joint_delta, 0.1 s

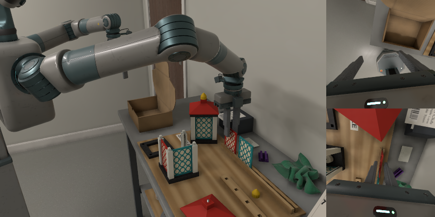R joints -60 128 32 81 -64 62 -56, 634 -526 105, 0 0 -100, 94 -35 0, 24. L joints 96 33 -82 112 -81 99 -100, 538 121 238, 0 0 -100, 0 -100 0, 128. Torso joints 702. Base. Camera -146 -1098 633, 57 72 -40, 77 -64 -5

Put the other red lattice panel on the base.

R500500500500501501500476 B500500500
